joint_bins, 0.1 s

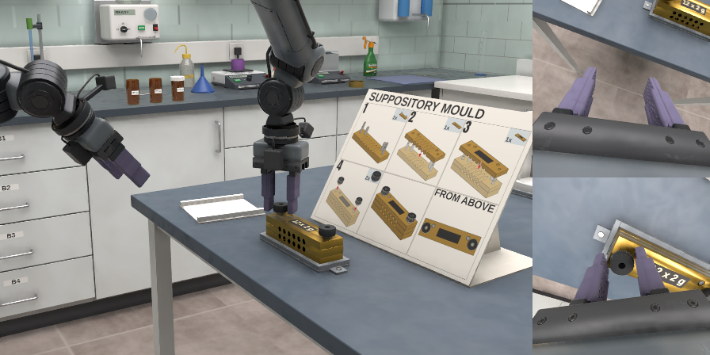R joints 53 -2 -76 18 -56 -23 -92, 537 -102 70, 0 0 -100, 18 -98 0, 37. L joints 29 32 -114 109 61 -59 -141, 302 56 160, 64 -17 -74, -26 -97 0, 64. Torso joints 723. Base. Camera -487 -761 438, 80 54 -25, 56 -83 0

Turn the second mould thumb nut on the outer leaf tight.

130 125 116 125 128 138 94 101 128 128 128 128 128 128 128 173 128 128 128 128
